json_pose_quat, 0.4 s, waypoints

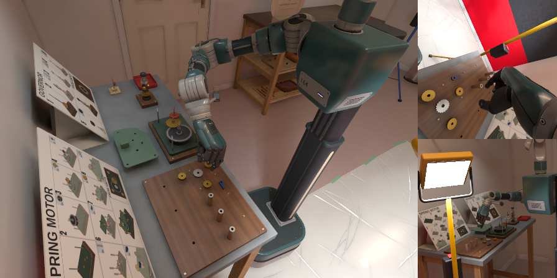R 466 60 131, 29 16 -94, -48 88 0, 19, tips 15 23 125, 16 70 126, 6 44 74, -10 40 66, -21 39 60. Base. Camera 658 471 671, -30 -65 -70, -93 36 7
{"arm": {"position": [0.466, 0.060, 0.131], "rotation": [0.161, -0.245, 0.955, 0.041], "gripper": 0.019, "thumb": [0.015, 0.023, 0.125], "index": [0.016, 0.070, 0.126], "middle": [0.006, 0.044, 0.074], "ring": [-0.010, 0.040, 0.066], "little": [-0.021, 0.039, 0.060]}, "base": [0.000, 0.000, 0.000]}

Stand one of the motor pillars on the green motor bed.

{"arm": {"position": [0.466, 0.122, 0.079], "rotation": [0.156, -0.300, 0.940, 0.050], "index": [0.015, 0.071, 0.126], "ring": [-0.010, 0.040, 0.065], "little": [-0.021, 0.039, 0.059]}}
